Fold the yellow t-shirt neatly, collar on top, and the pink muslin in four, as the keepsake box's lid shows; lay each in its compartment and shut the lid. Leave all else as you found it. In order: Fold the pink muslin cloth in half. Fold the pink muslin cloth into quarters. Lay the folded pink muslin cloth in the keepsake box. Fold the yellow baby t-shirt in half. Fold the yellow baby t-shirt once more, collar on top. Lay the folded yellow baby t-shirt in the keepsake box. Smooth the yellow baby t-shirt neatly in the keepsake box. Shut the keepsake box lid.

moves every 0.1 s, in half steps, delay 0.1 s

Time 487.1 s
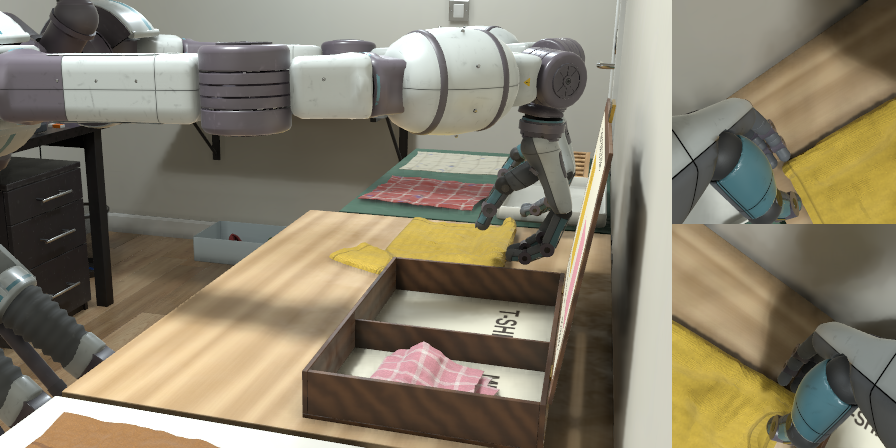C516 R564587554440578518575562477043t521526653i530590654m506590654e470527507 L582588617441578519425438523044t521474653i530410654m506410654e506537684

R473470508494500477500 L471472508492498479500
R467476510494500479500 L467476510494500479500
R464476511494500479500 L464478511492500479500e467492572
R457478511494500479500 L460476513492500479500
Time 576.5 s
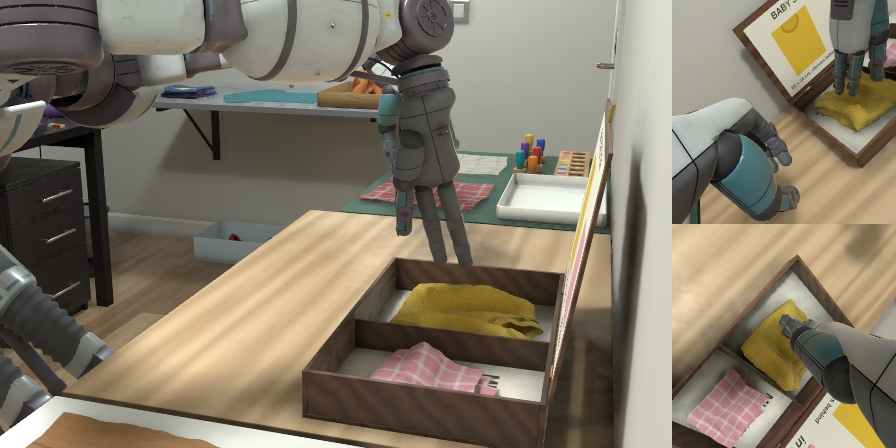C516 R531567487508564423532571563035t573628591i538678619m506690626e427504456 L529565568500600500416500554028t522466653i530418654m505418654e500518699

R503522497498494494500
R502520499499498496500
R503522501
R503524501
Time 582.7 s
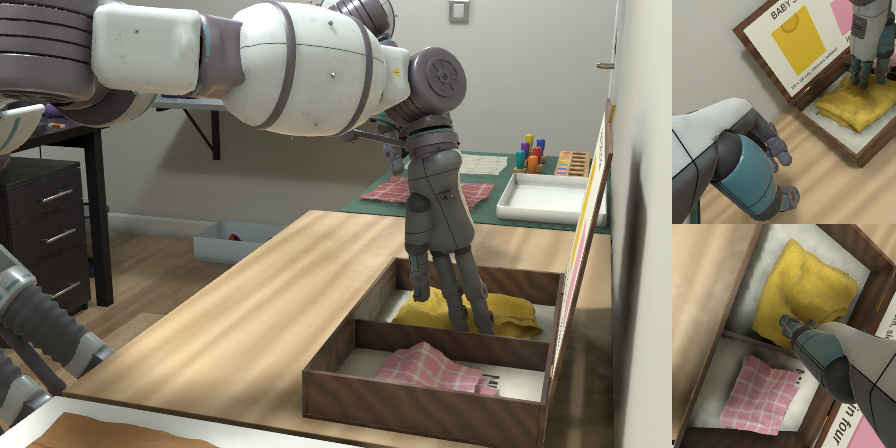C516 R526582471481560422554573543034t573628591i537677619m506689626e426510454 L529565568500600500416500554028t522466653i530418654m505418654e500518699

R500482500
R500472500
R500464500499502503500i500501500
R499460498
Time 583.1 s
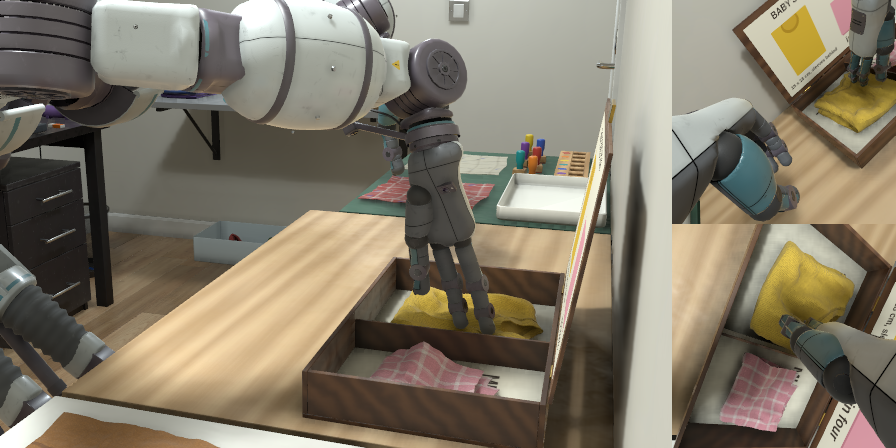C516 R526579471481560422553573543035t573628591i538677619m506689625e426509454 L529565568500600500416500554028t522466653i530418654m505418654e500518699

R499460498501500502500
R497468499e494484500
R497474499500498500500e494484500
R496480495500494500500e490486497
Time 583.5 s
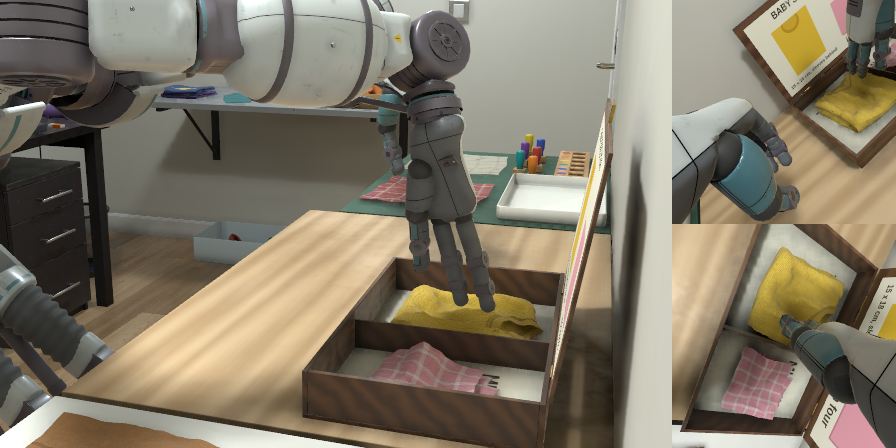C516 R526571471480560423553573543035t573628591i538678619m506689625e426506454 L529565568500600500416500554028t522466653i530418654m505418654e500518699

R492484490500492500500
R487488483500490500500
R483490476500490500500
R480488469500490500500
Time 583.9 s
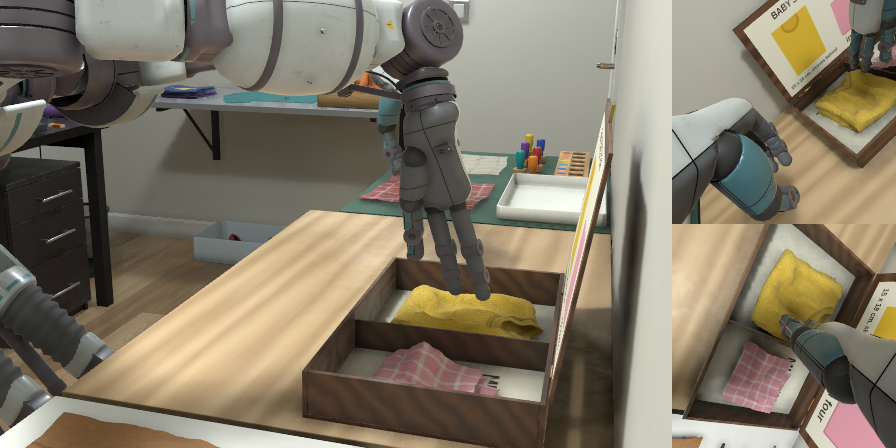C516 R524567469485560421550573546035t573628591i538678619m506689625e421504451 L529565568500600500416500554028t522466653i530418654m505418654e500518699

R479490465500490500500
R477492460500490500500
R475492456500490500500
R475494456501490502500e458498479
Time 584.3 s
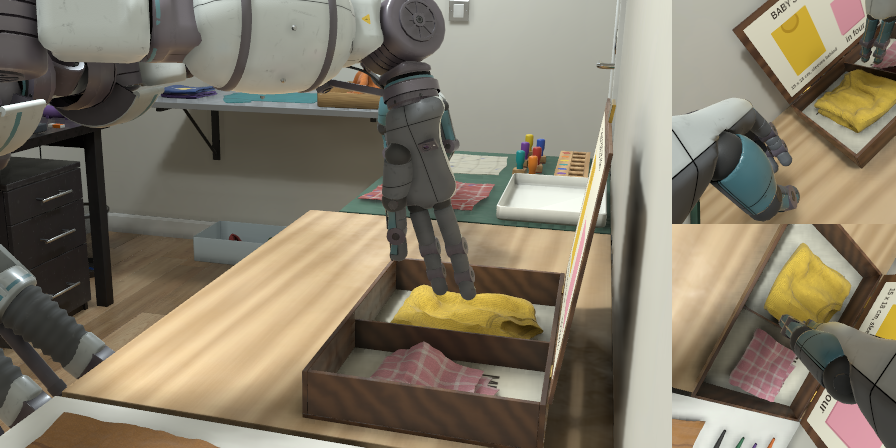C516 R520565461491560420546573550035t573628591i538678619m506689625e412506446 L529565568500600500416500554028t522466653i530418654m505418654e500518699

R477496460501492502500
R479498467500494500500
R484500474500496500500
R493500486
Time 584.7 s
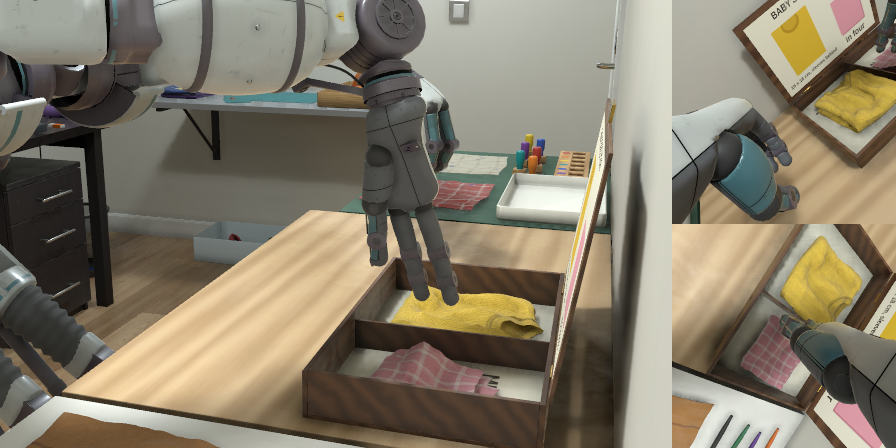C516 R515564453496560420543573553035t573628591i538678619m506689625e405506443 L529565568500600500416500554028t522466653i530418654m505418654e500518699

hold
hold
hold
R494504500497500499500
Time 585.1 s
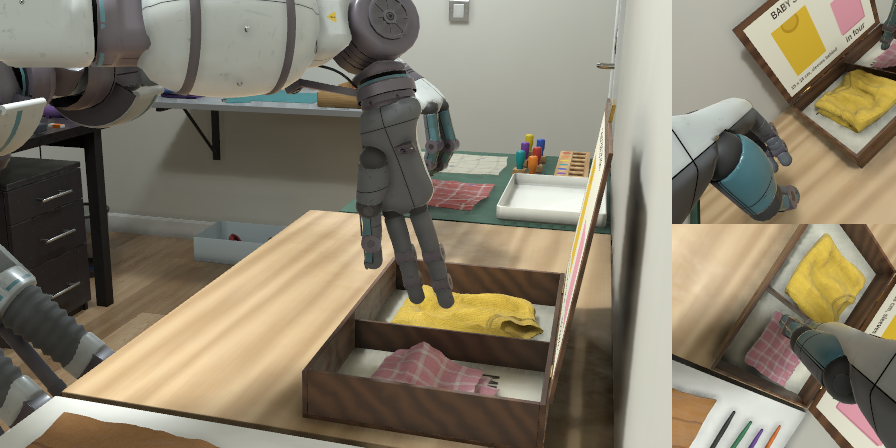C516 R515564452496560420543573553035t573628591i538678619m506689625e405506443 L529565568500600500416500554028t522466653i530418654m505418654e500518699

R487508499
R480512499
R478514499499500498500
R478518499497500497500
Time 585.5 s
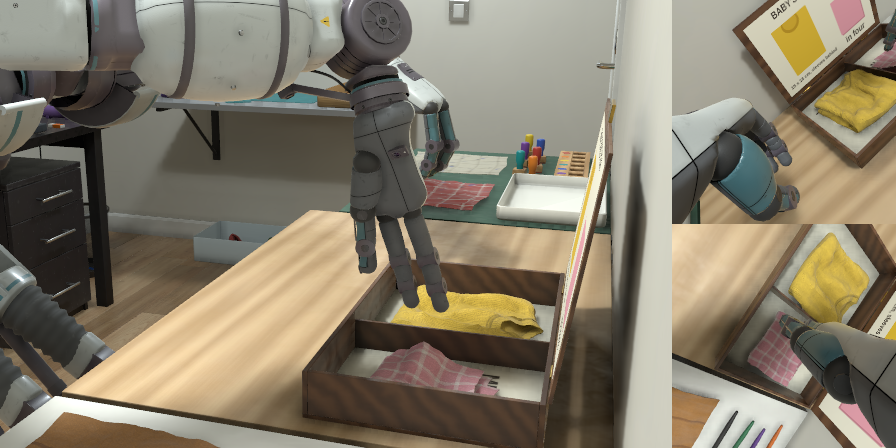C516 R512566452496559420543574552035t573628591i538678619m506689625e402507441 L529565568500600500416500554028t522466653i530418654m505418654e500518699

R479520501497500497500
R481522501
R485522499497500497500
R489524498
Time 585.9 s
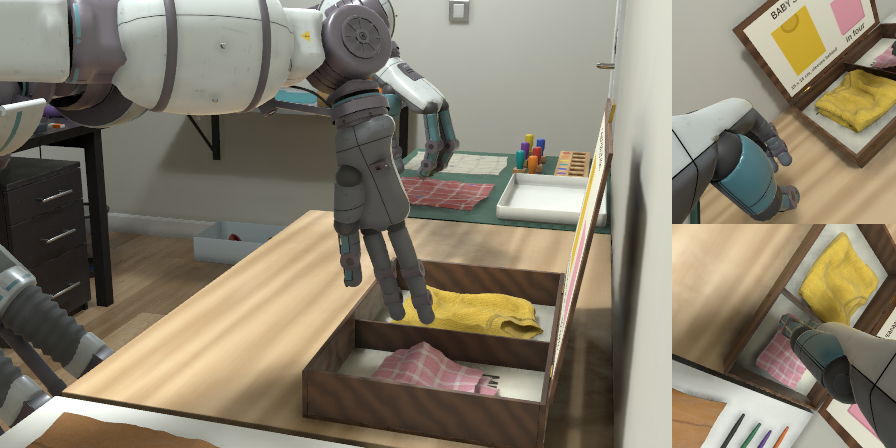C516 R508570452497558418544574551035t573628591i538678619m506689625e399509440 L529565568500600500416500554028t522466653i530418654m505418654e500518699

R493524498497500497500e492504496
R497524499
R499522498
R503526497
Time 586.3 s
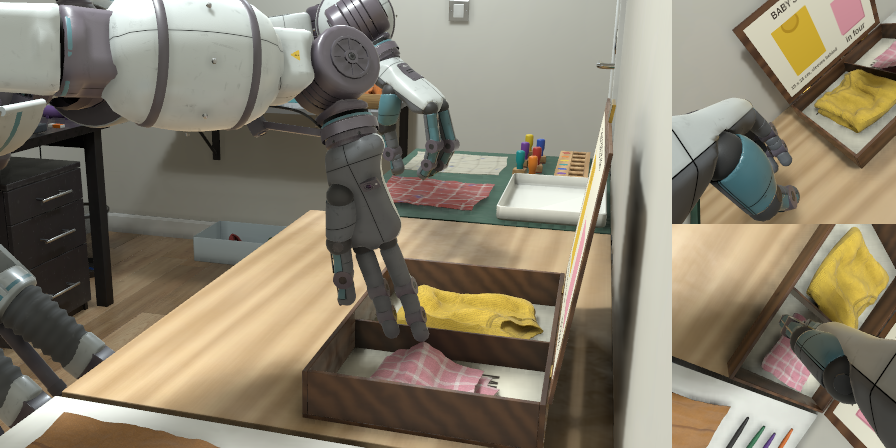C516 R507575451499556417546574549035t573628591i538678619m506689625e398511439 L529565568500600500416500554028t522466653i530418654m505418654e500518699

R505526496
R507524495
R508520497
R508516497
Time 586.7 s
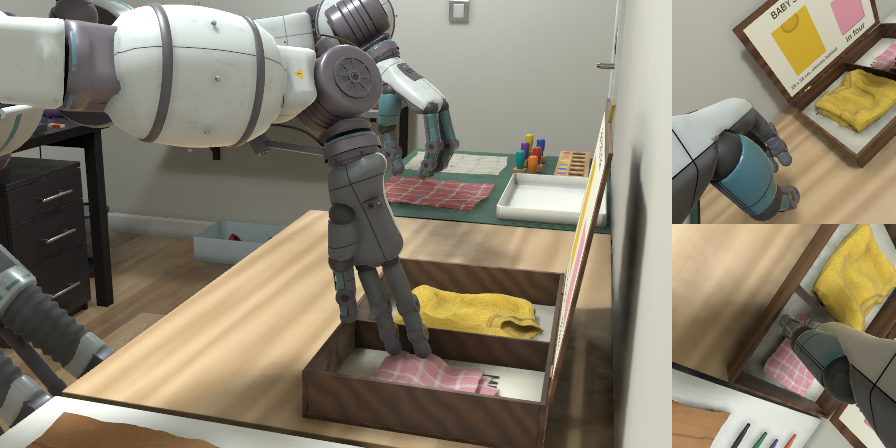C516 R507580450498556417546574549035t573628591i538678619m506689625e398513439 L529565568500600500416500554028t522466653i530418654m505418654e500518699

R508512497
hold
hold
hold
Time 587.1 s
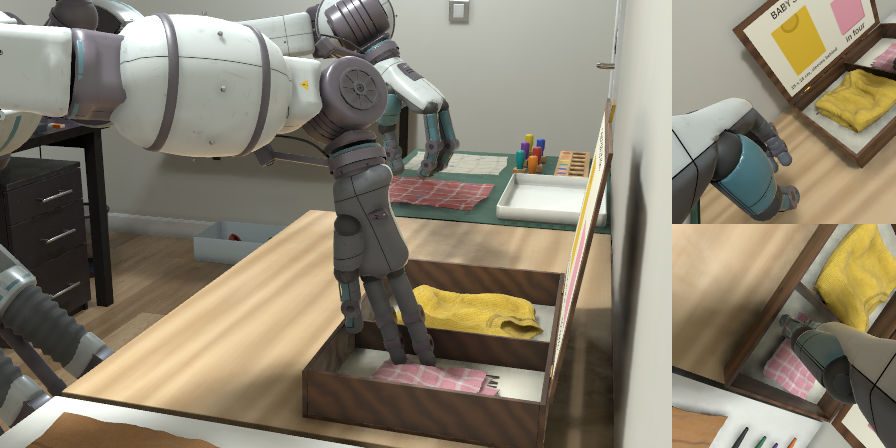C516 R509582450498556417546574549035t573628591i538678619m506689625e400514439 L529565568500600500416500554028t522466653i530418654m505418654e500518699

R502486499
R504472499e501482504
R506456500
R507448502501502497500
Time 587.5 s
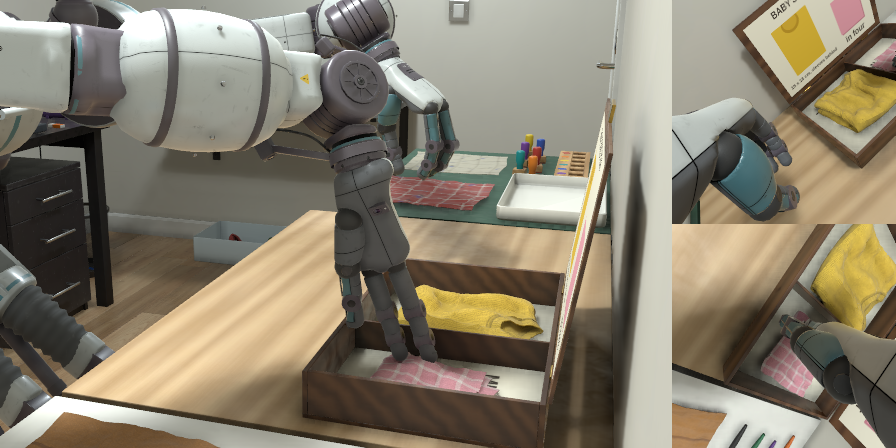C516 R509580450499556417546574549035t573628591i538678619m506689625e400512439 L529565568500600500416500554028t522466653i530418654m505418654e500518699

R510448503506506493500
R510452503509510488500
R508456505512512485500
R508460510515514482500
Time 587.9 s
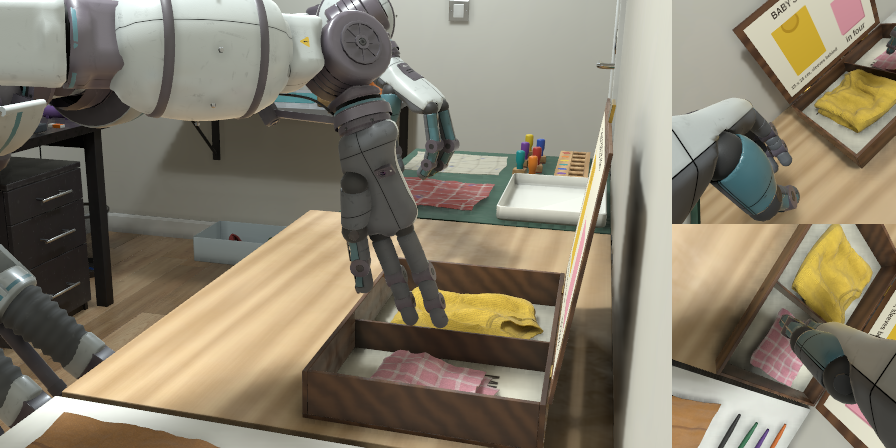C516 R511568451498560420553569550035t573628591i538678619m506689625e398509439 L529565568500600500416500554028t522466653i530418654m505418654e500518699

R509464512517514481500e483494495
R509466514517514481500e482490496
R510466516514514480500e483496495
R511468517514514480500e485502495
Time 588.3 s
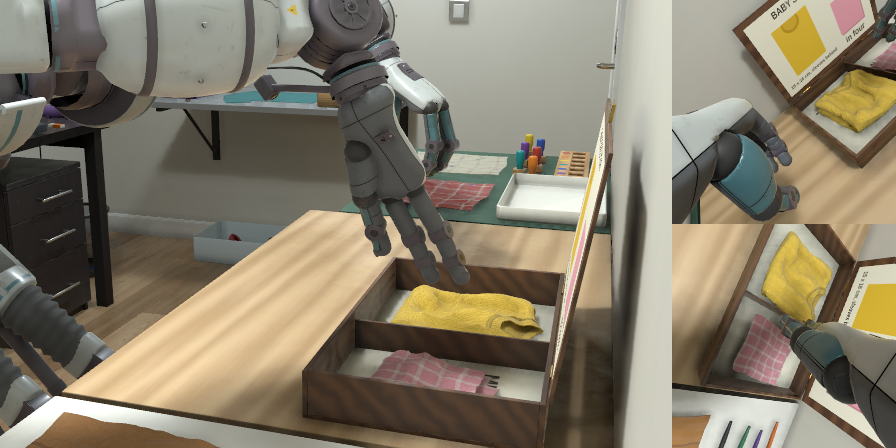C516 R513561454499569428566555551035t573628591i538678619m506689625e394508438 L529566568499600500416500554028t522466653i530418654m505418654e500518699

R511470517517514481500e485502495
R510472516517514481500e483498495
R512472515514514480500e483498495
R514470516514514480500e488502496
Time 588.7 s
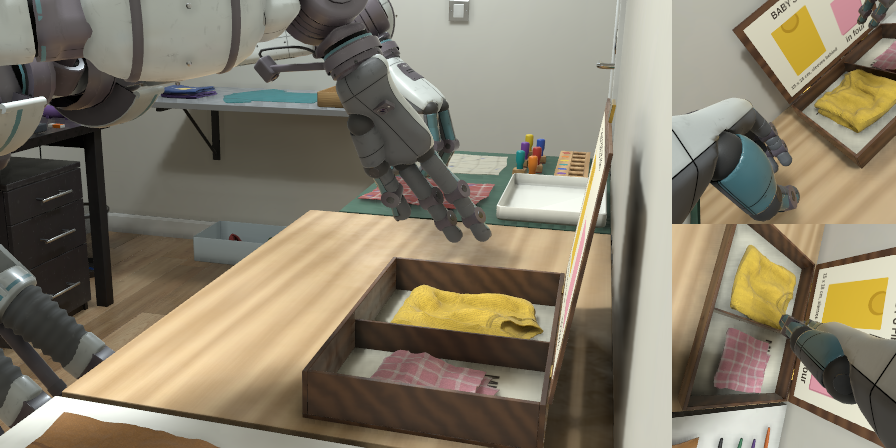C516 R515555458502577436578539549035t573628591i538678619m506689625e391508437 L529566568499600500416500554028t522466653i530418654m505418654e500518699

R515470518517514481500
R516472520517514481500
R516474520514514480500
R516474520514512480500
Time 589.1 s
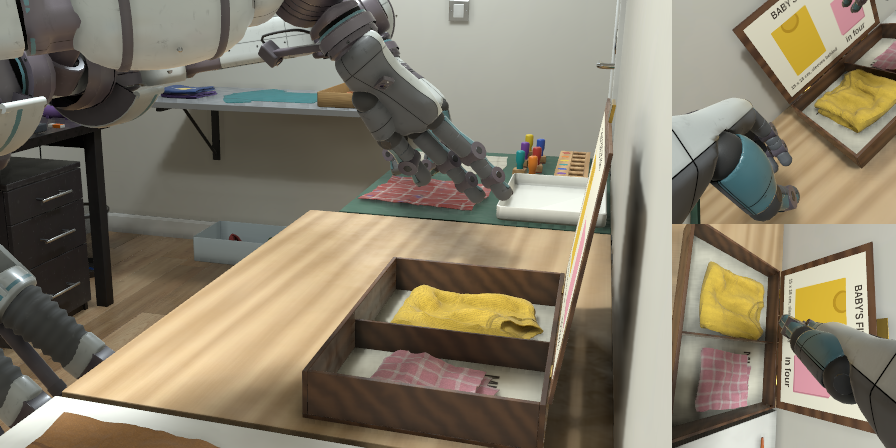C516 R519549462507583444588522543035t573628591i538678619m506689625e390509437 L529565568500600500416500554028t522466653i530418654m505418654e500518699

R516476520515512482500
R514478516513512484500
R514484514510508488500
R510488511507506491500
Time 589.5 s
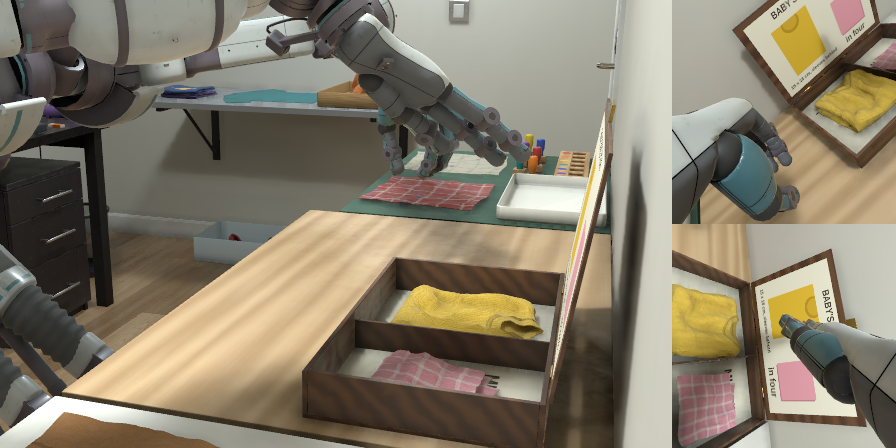C516 R522544466513587452593507537035t573628591i538678619m506689625e389509437 L529565568500600500416500554028t522466653i530418654m505418654e500518699

R505494507504504494500
hold
hold
hold
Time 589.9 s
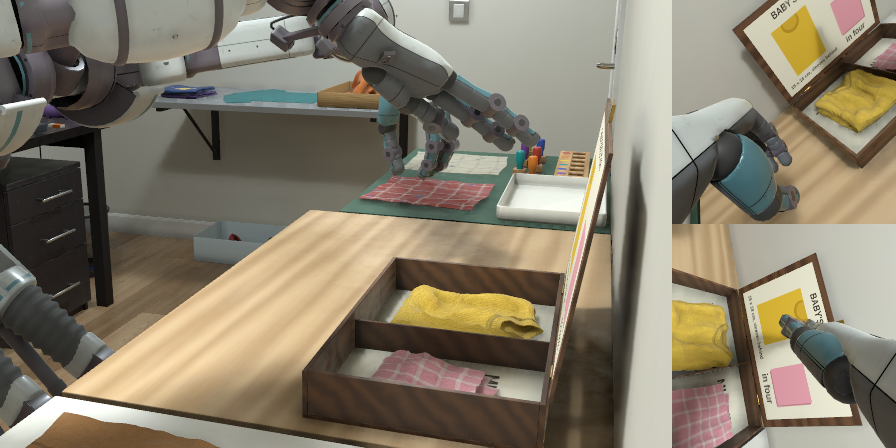C516 R523543467515587454594502535035t573628591i538678619m506689625e389510436 L529565568500600500416500554028t522466653i530418654m505418654e500518699

Rt504498502i499498503m500500501
Rt522477514i497488513m500492508
Rt526443537i495476522m500475520
Rt501409553i494466526m500459523
Rt449390550i495468520m500460518
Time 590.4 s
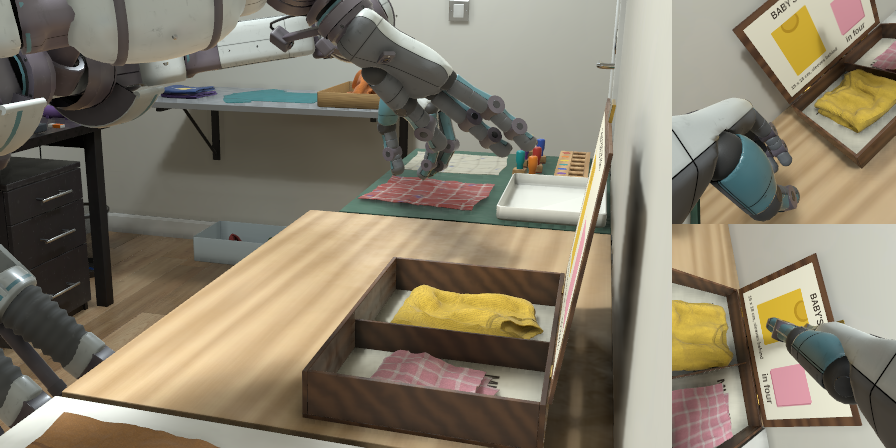C516 R523543467515587454594502535045t592608605i535667631m506680634e389510436 L529565568500600500416500554028t522466653i530418654m505418654e500518699

Rt430410528m500469511
Rt446447507i498485506m500480505
Rt475475496
Rt492490497
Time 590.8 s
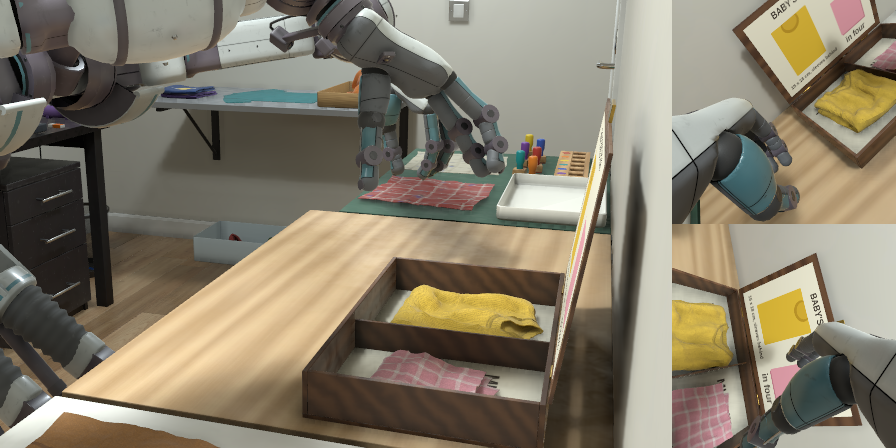C516 R523543467515587454594502535119t532493654i530632652m506634654e389510436 L529565568500600500416500554028t522466653i530418654m505418654e500518699

Rt491496499i500499501
hold
Rt495500500
hold
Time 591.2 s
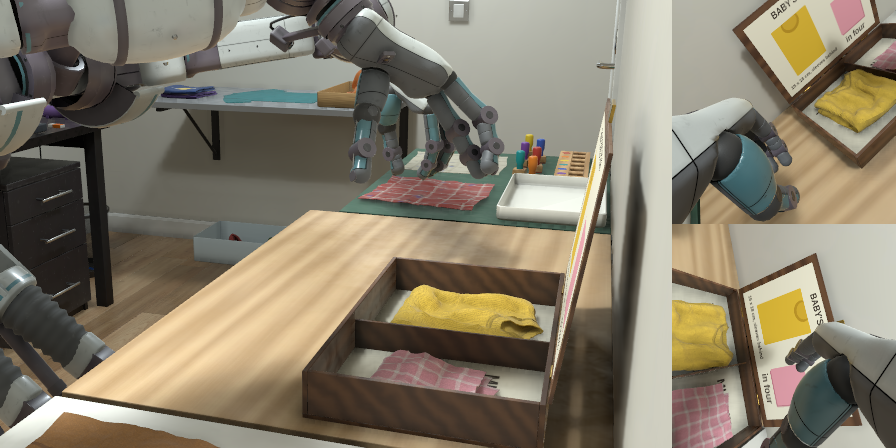C516 R523543467515587454594502535119t522486652i530630653m506631654e389510436 L529565568500600500416500554028t522466653i530418654m505418654e500518699

hold
R503496501501502497500t500508501i500497501m500496500
R508492504504504494500t500511501i500493501m500492500
R511488507505504492500t500511501i500490501m500490500
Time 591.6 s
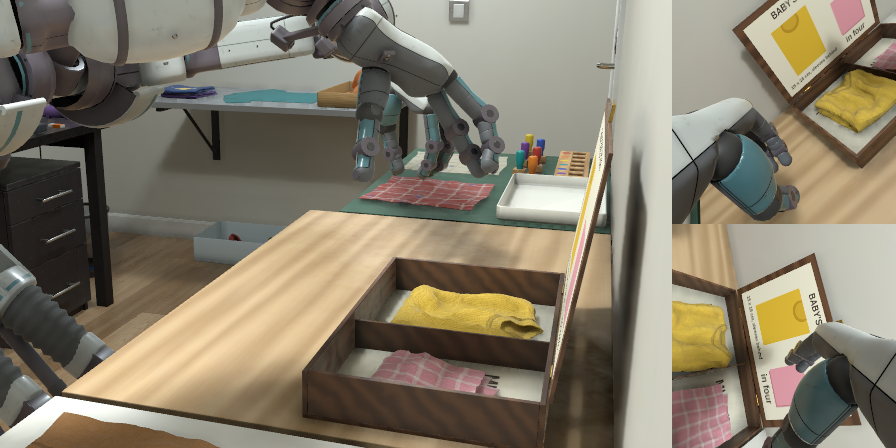C516 R524542467515588454594501534118t522491653i530628654m506629654e389510436 L529565568500600500416500554028t522466653i530418654m505418654e500518699

R513486506507506491500t500509500i500490500m499489500e501492502
R517484506509508488500t500509500i500490500m499489500
R520482508510508486500t500510500i500490500m500489500
R520484508510508486500t500511500i500489500m500489500
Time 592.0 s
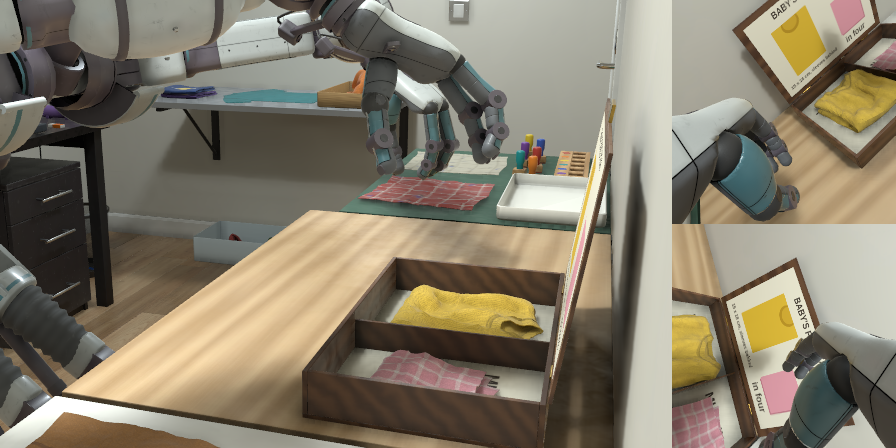C516 R527539469520589458595492529091t522503653i529615655m505615654e389509437 L529565568500600500416500554028t522466653i530418654m505418654e500518699

R522482507510508486500t500512500i500489500m500489500
R522482507510508486500t500511500i500489500m500489500
R522484507510508486500t500510500i500489500m500489500
R524486506510508486500t500509500i500489500m500489500
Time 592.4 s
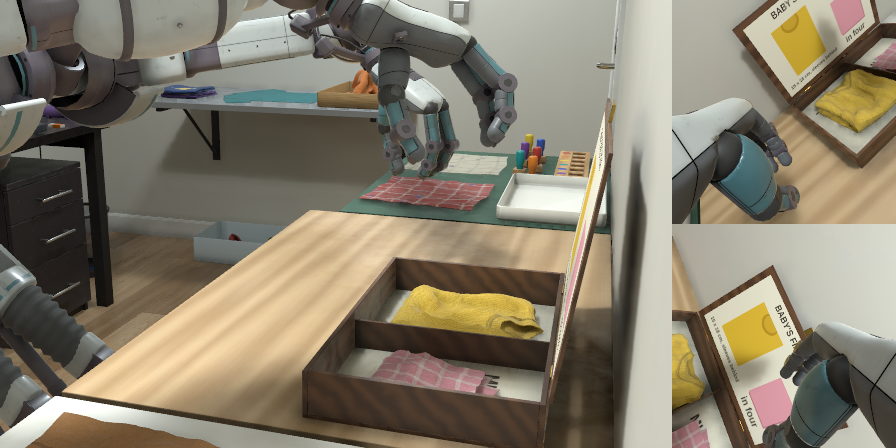C516 R533535471527589464595479521061t522518653i529599655m506600654e391510437 L529565568500600500416500554028t522466653i530418654m505418654e500518699

R524486506510508486500t500509500i500489500m500489500
R525486506510510486500t500509500i500489500m500489500
R525486506510510486500t500509500i500494500m500495500
R526488507510508486500t500502500i500495500m500495500
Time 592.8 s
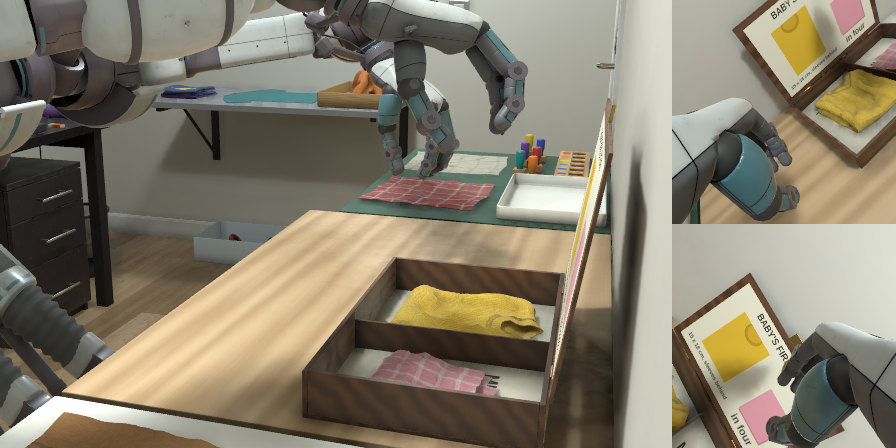C516 R538532472534589469594469513038t522528653i529586655m506587654e393511437 L529565568500600500416500554028t522466653i530418654m505418654e500518699

R525488506510508486500t500503500
R525488504510508486500t500502499i500496499
R527486503510508486500t501512498i500491498m500496499e512500504
R527488505510508486500t500501500i501500500m500499500
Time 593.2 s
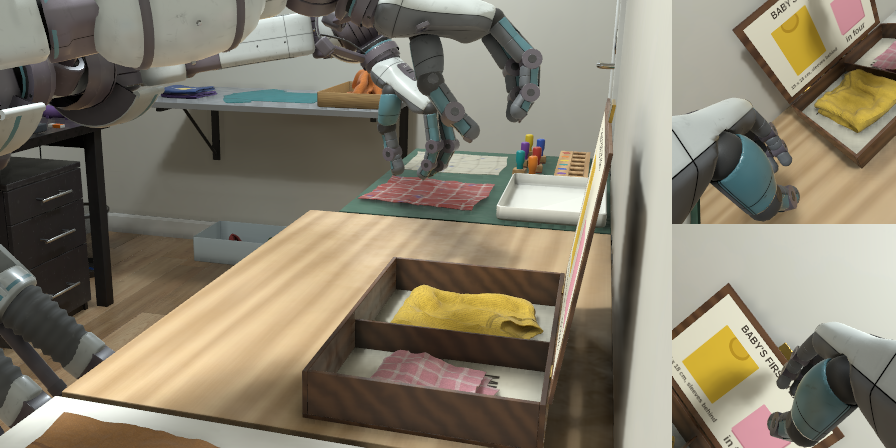C516 R543530473540587472591460506032t522531653i529583654m506585654e395512438 L529565568500600500416500554028t522466653i530418654m505418654e500518699

R528490507510510486500t500505499i500498499m500498499
R528492507510510486500t499495501i500505501m500501500
R529492504510508486500
R529490504510508486500m500502501
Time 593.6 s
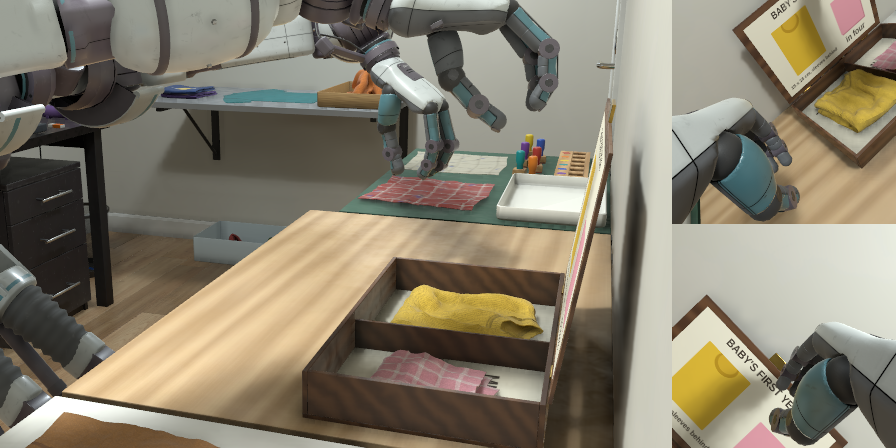C516 R549527475547585476587451497027t522535653i530582654m506583654e398513439 L529565568500600500416500554028t522466653i530418654m505418654e500518699

R529490504510508486500
R532490505510508486500
R532490505510510486500
R533494503510510486500e524506508
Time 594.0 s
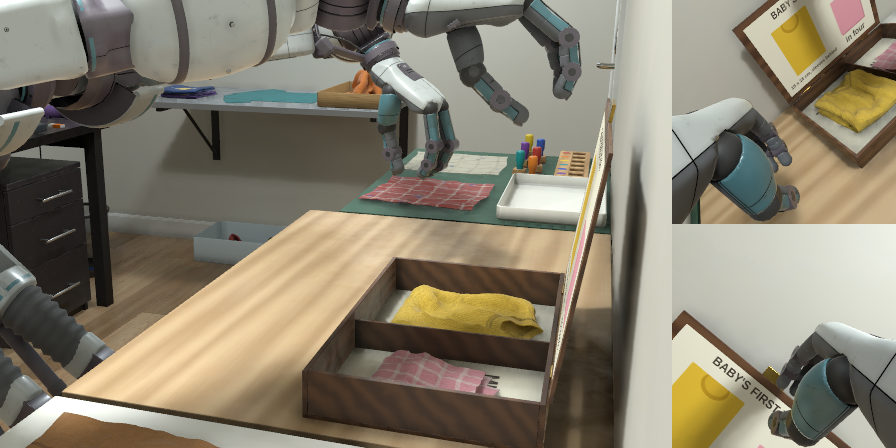C516 R556525476554582479581443488032t521532653i530584654m506584655e402516440 L529565568500600500416500554028t522466653i530418654m505418654e500518699

R534494500507508485500
R538496499508508486500
R539498496507508489500
R538502494504504494500
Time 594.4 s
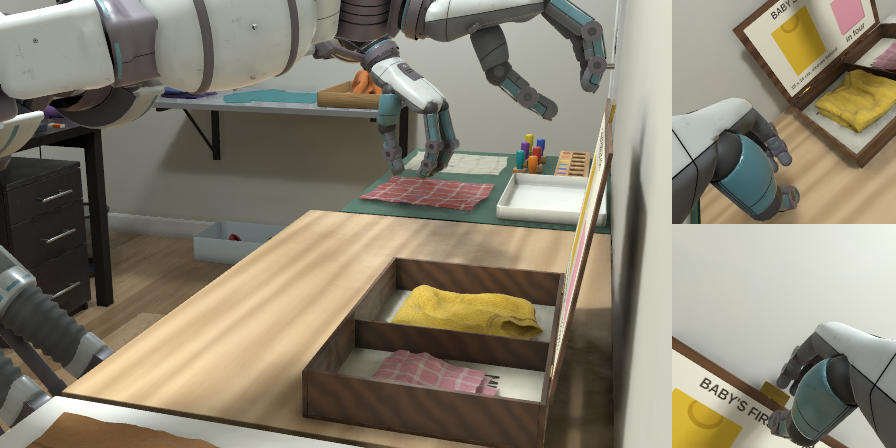C516 R564524476560578481575437479032t521532653i530584654m506584655e408518442 L529565568500600500416500554028t522466653i530418654m505418654e500518699

R538502493
R531502493499500498500
R524504495
R513502495
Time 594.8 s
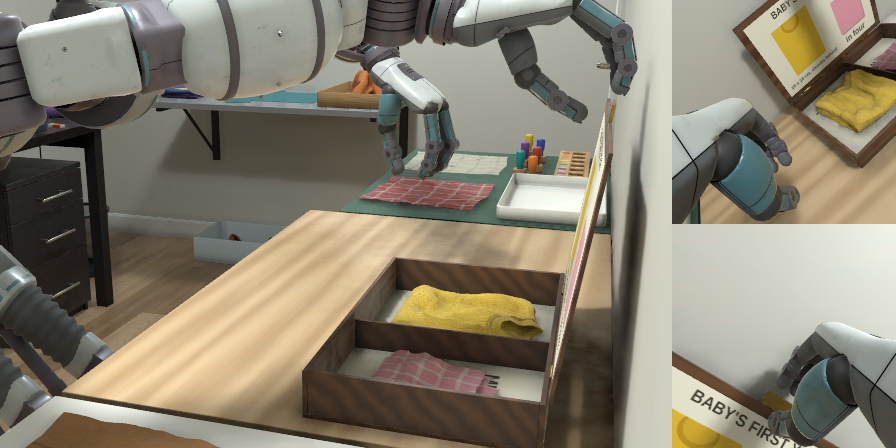C516 R572524474561577481573436477032t521532653i530584654m506584655e414519445 L529565568500600500416500554028t522466653i530418654m505418654e500518699

hold
hold
hold
R501502502e500496500
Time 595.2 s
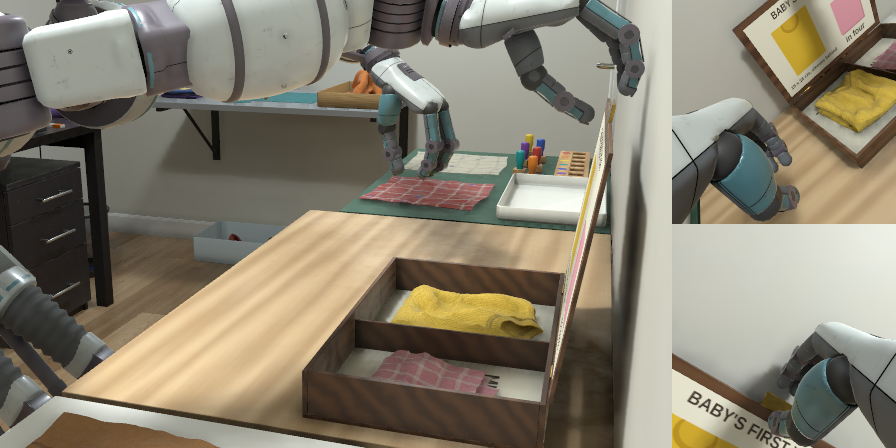C516 R572524474561576481573436478032t521532653i530584654m506584655e415520445 L529565568500600500416500554028t522466653i530418654m505418654e500518699

R503506501e501496502
R503510501
R502508499
R500520500
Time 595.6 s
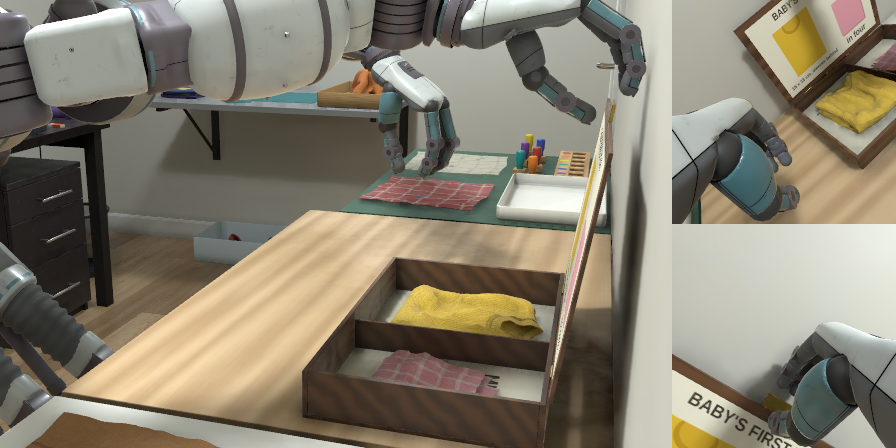C516 R572526474561576481573436478032t521532653i530584654m506584655e415520445 L529566568499600500416500554028t522466653i530418654m505418654e500517699

R502512499
R501512502
R500510500
R500510500
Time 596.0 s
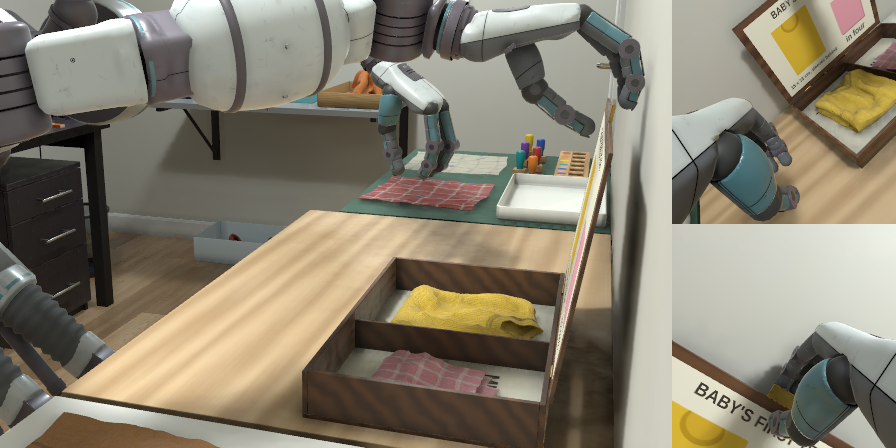C516 R573528474561576481573436478032t521532653i530584654m506584655e415521445 L529566568499600500416500554028t522466653i530418654m505418654e500517699

R499512498
R500514500
R500512500
R500510500
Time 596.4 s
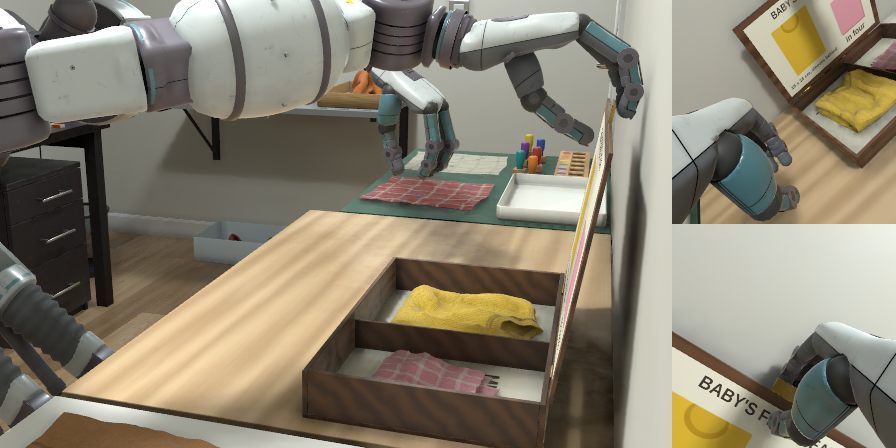C516 R573531474561576481573436478032t521532653i530584654m506584655e415523445 L529565568500600500416500554028t522466653i530418654m505418654e500517699

hold
hold
hold
R498500501t500502500i500499500m500499500
R496500501
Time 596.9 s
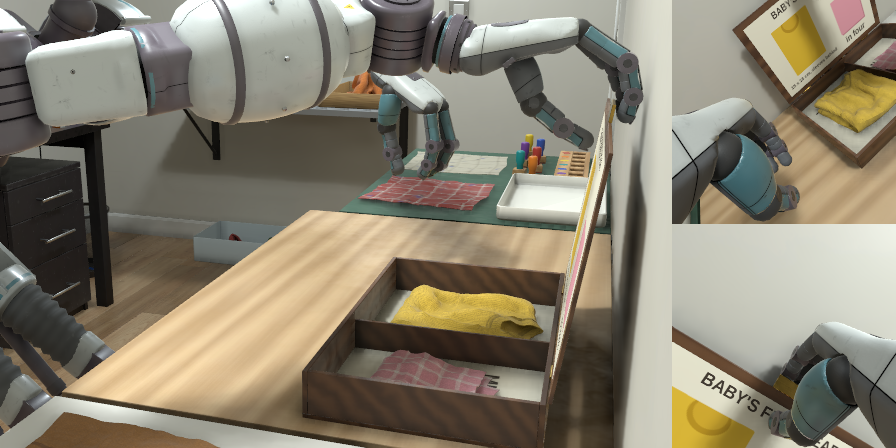C516 R573532474562576481573436478032t521532653i530584655m506584655e415523445 L529565568500600500416500554028t522466653i530418654m505418654e500517699

R492498503502500499500t501510498i500494499m500496499
R488498502t502520495i500488497m500494498
R486498503t502525492i500484495m500492497
R488498502t501514495i500491497m500495498
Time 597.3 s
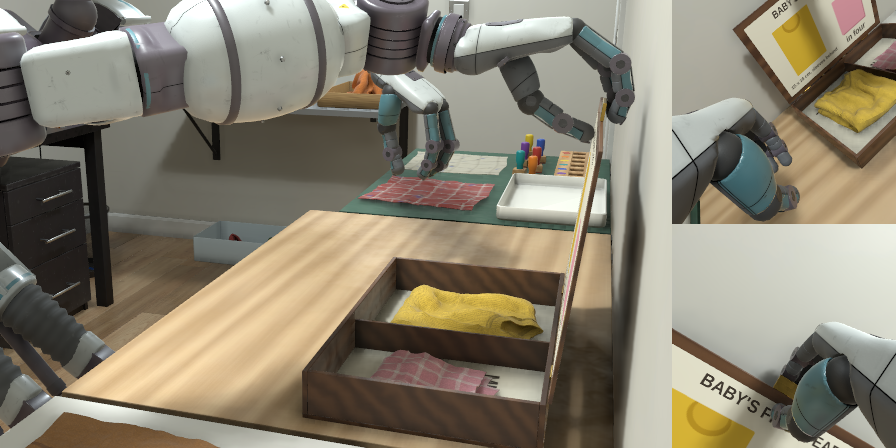C516 R571531475562576481573436477012t523545650i530576653m506580653e414523444 L529565568500600500416500554028t522466653i530418654m505418654e500517699

R488498502499500498500t498485504i500506502m500503502
R489498504t498481505i500508503
R489500504t498479505i500509503
R489500504t500493501i500503501
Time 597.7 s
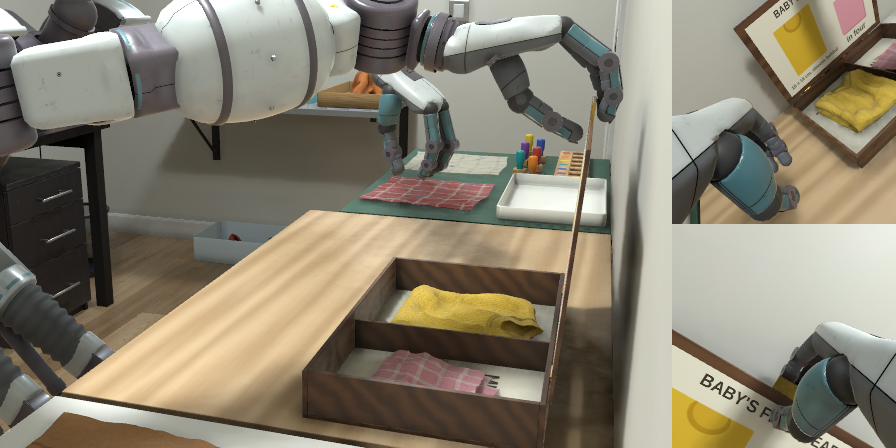C516 R568531476562576481572435477029t521532654i530583655m506581655e411524443 L529565568500600500416500554028t522466653i530418654m505418654e500517699

R490500502t500502500i500499500
R488500502
R489500504i500498499
R489500504499500498500i500498499
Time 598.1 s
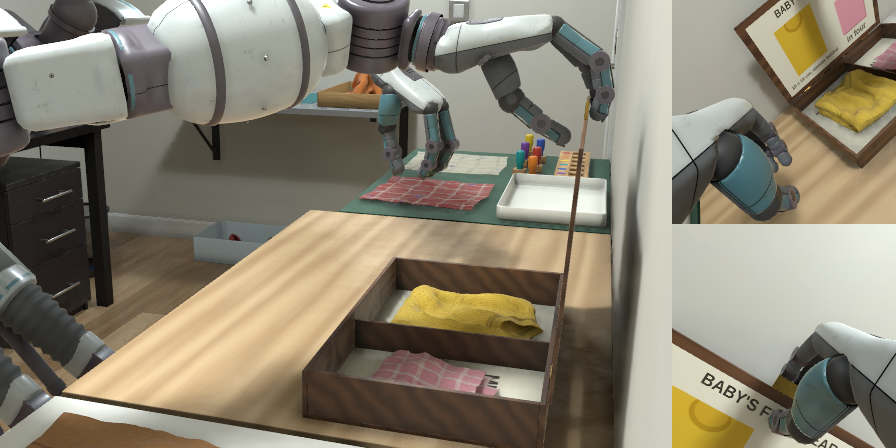C516 R566531476562576481572435477028t521533654i530582655m506581655e410524442 L529565568499600500416500554028t522466653i530418654m505418654e500517699

R489500504
R488500502
R489498504
R489498504e492496496
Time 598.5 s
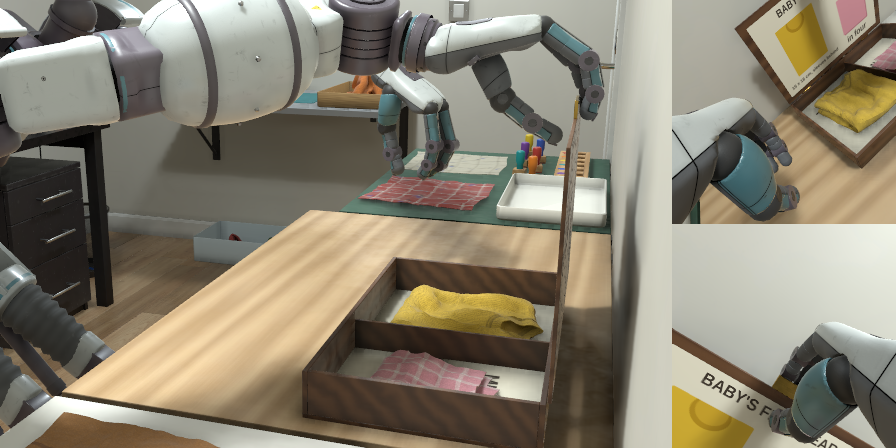C516 R563531477563575481572434477026t521534654i530581654m506581655e408525441 L529565568500600500416500554028t522466653i530418654m505418654e500517699

R489500504e492496496
R488500502e490498495
R488500502499500498500e490498495
R488498502
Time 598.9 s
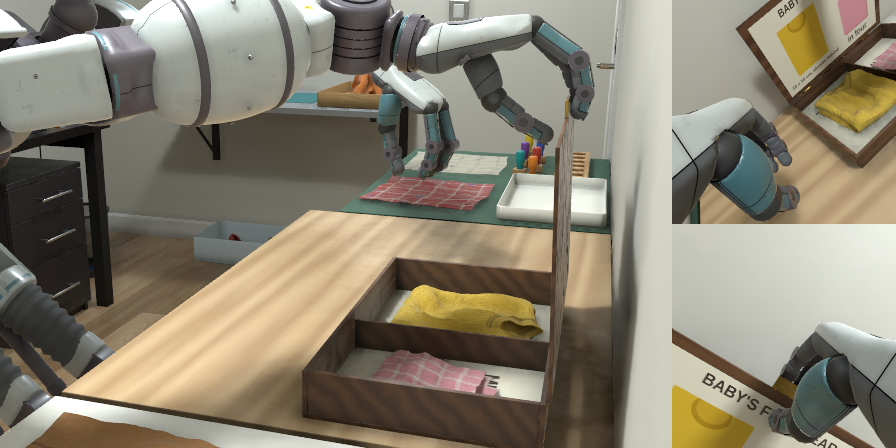C516 R561531478563575481572434477026t521534654i530581654m506581655e407524441 L529565568500600500416500554028t522466653i530418654m505418654e500518699

R489500504
R489498506
R489500504
R489500504
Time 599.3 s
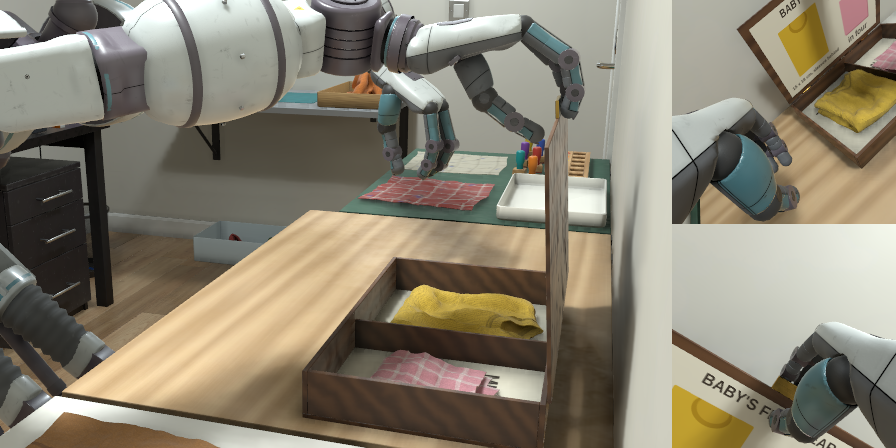C516 R559530478564574481571433478026t521534654i530581654m506581655e404524440 L529565568500600500416500554028t522466653i530418654m505418654e500518699

R488502502
R490500502499500498500
hold
R500500500500500500500
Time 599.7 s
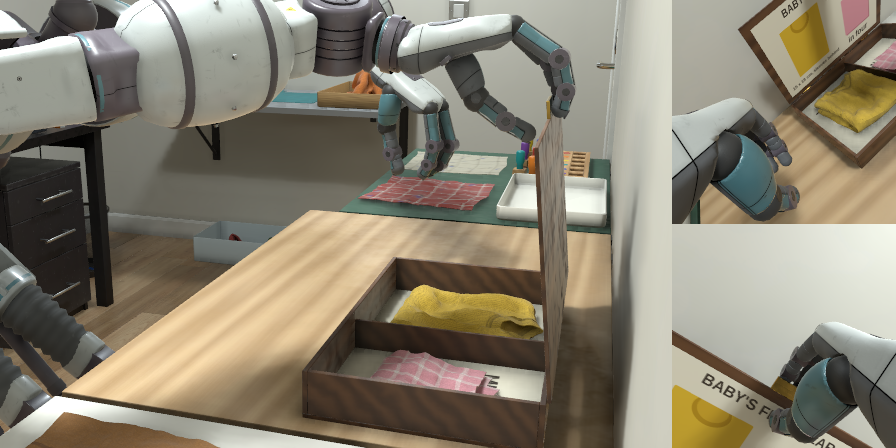C516 R557530479564574480570433478026t521534654i530581654m506581655e403525439 L529565568500600500416500554028t522466653i530418654m505418654e500518699

hold
hold
R492502503
R487504505
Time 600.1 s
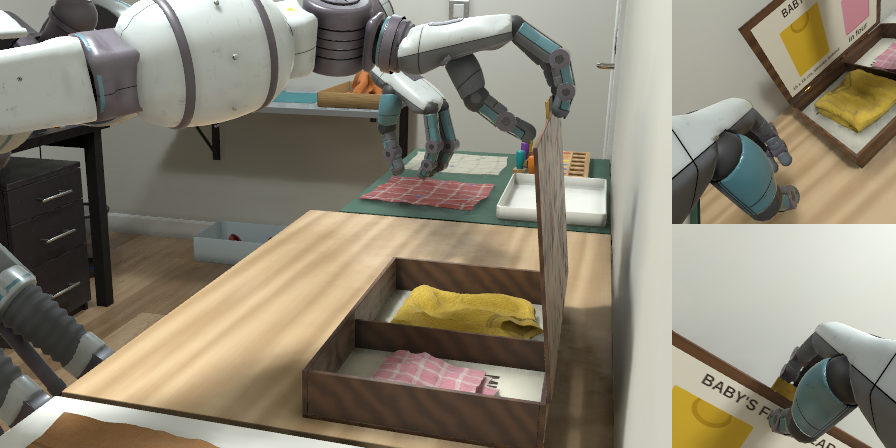C516 R557531479564574480571433478026t521534654i530581654m506581655e403525439 L529565568500600500416500554028t522466653i530418654m505418654e500518699

R479504506499500498500
R475506507
R470508511497500499500
R467508510e478498493
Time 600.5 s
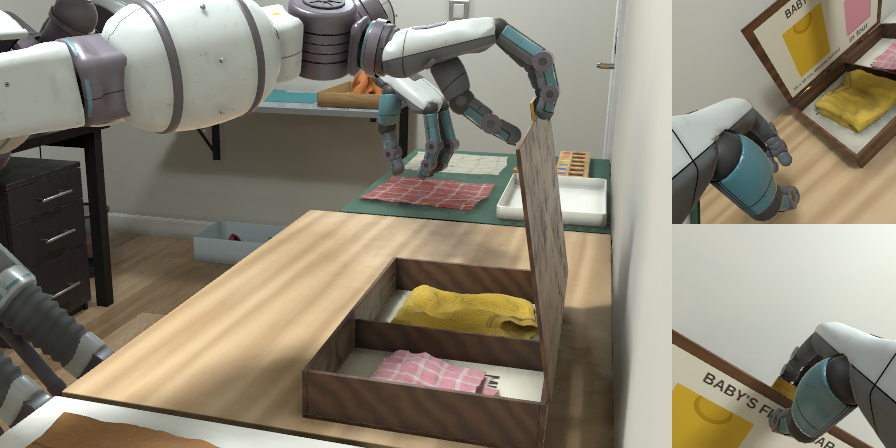C516 R552532480565573480570432478026t521534654i530581654m506581655e400526438 L529565568500600500416500554028t522466653i530418654m505418654e500518699

R467508510499500498500
R466506511
R466512511499500498500
R467510510
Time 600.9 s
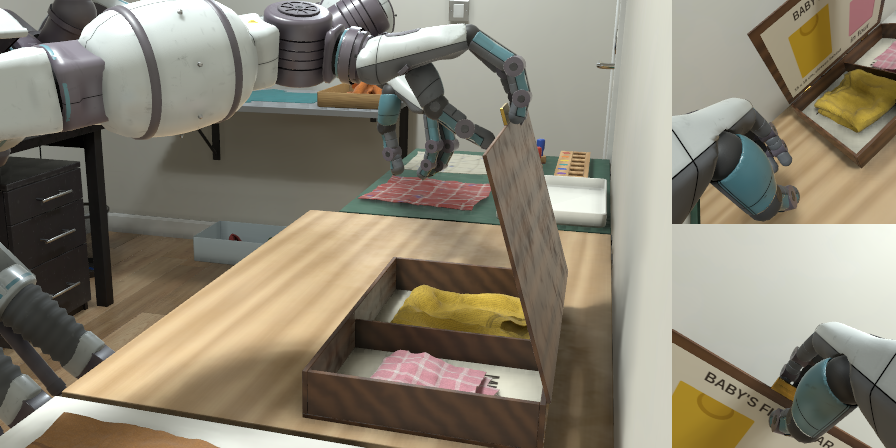C516 R545533483566572479569431479026t521534654i530581654m506581655e395527436 L529565568499600500416500554028t522466653i530418654m505418654e500517699

R468514512499500498500
R467512510
R469512509499500498500e476504492
R469514509499500498500e479502495
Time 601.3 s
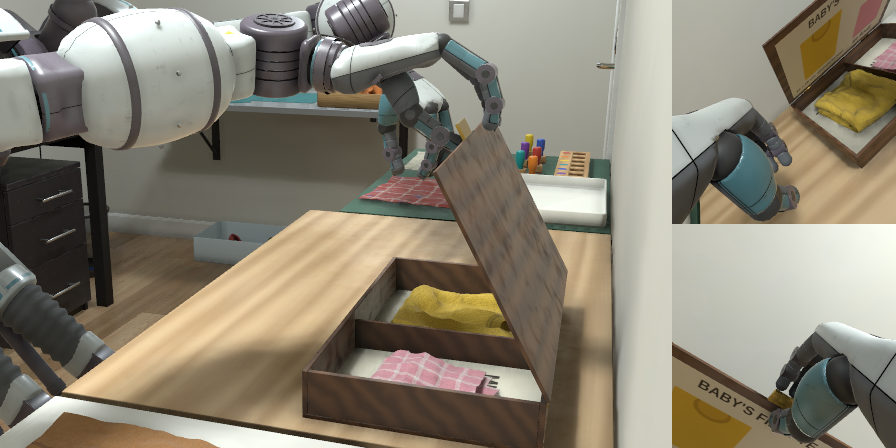C516 R538536485567571479568430479027t521534654i530581654m506581655e390529435 L529565568499600500416500554028t522466653i530418654m505418654e500517699

R469516509499500498500t500501499e476504494
R469516509
R469520509499500498500
R471518508
